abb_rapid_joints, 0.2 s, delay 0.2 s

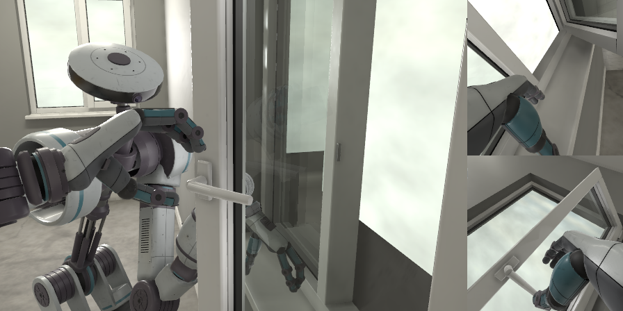R joints -41 90 86 109 -4 48 101, 582 -341 1421, 43 74 -52, 6 55 83, 64, tips 21 16 153, 30 100 155, 6 101 155. L joints 34 -24 -8 143 -27 -115 -16, 520 92 1004, 0 0 -100, -100 0 0, 119, tips 21 14 152, 30 -130 154, 6 -130 154. Torso joints 476. Camera 963 -803 1602, -51 82 -26, 85 53 0
T_ROB_R: MoveAbsJ [-41.5,90.4,85.6,109.0,-4.4,48.1,100.8], vmax, fine, tool0;
T_ROB_R: g_MoveTo 64.0;
T_ROB_R: Set_thumb [21.0,15.9,153.5];
T_ROB_R: Set_index [29.8,100.2,154.6];
T_ROB_R: Set_middle [6.1,100.6,154.6];
T_ROB_L: MoveAbsJ [34.2,-23.5,-7.6,143.1,-27.2,-115.0,-15.8], vmax, fine, tool0;
T_ROB_L: g_MoveTo 119.0;
T_ROB_L: Set_thumb [21.4,13.6,151.9];
T_ROB_L: Set_index [29.9,-129.6,153.6];
T_ROB_L: Set_middle [5.8,-130.1,154.5];
Set_torso [475.7];

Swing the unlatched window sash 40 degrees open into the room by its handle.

Stop;
